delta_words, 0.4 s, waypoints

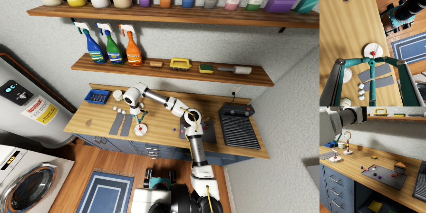R -161 756 400, 0 100 -1, -83 0 -56, 16, tips 0 -15 198, 10 6 198, -14 7 199. Camera 965, 0 82 58, 100 0 0

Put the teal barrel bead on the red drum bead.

R left 19 down 9 away 5 tipaway 0 close 15t500510497i490495496m514490494
